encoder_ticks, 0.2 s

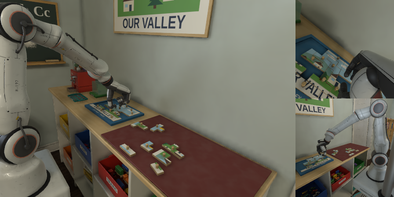R joints -25 3 118 -38 29 39, 587 219 58, 3 2 -100, 100 7 3, 8, tips 24 45 155, 25 87 157, 9 62 105, -14 57 94, -30 55 85. Torso joints 355. Base. Camera 50 -639 479, 63 70 -33, 75 -65 5
1759,2084,3394,1611,2375,2490,8,24,45,155,25,87,157,9,62,105,-14,57,94,-30,55,85,355,0,0,2048

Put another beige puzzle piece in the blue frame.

1796,2045,3437,1495,2451,2637,8,24,45,155,25,87,157,9,62,105,-14,57,93,-30,55,85,355,0,0,2048
